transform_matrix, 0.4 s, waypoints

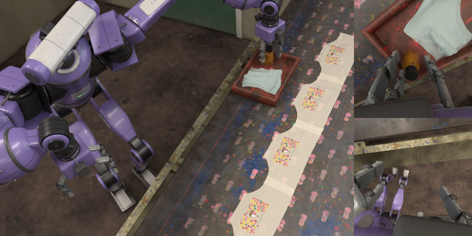R 481 -154 221, 0 0 -100, 0 -100 0, 128. L 388 720 68, -1 0 -100, 0 -100 0, 55. Camera 1105 -122 1086, -56 27 -78, 61 78 -17
right matrix: 1.000 0.001 0.000 0.481 0.001 -1.000 0.000 -0.154 0.000 0.000 -1.000 0.221; gripper: 0.128
left matrix: 1.000 -0.001 -0.006 0.388 -0.001 -1.000 -0.001 0.720 -0.006 0.001 -1.000 0.068; gripper: 0.055

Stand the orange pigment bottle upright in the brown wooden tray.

left matrix: 1.000 0.001 -0.008 0.388 0.001 -1.000 0.000 0.720 -0.008 0.000 -1.000 0.084; gripper: 0.054
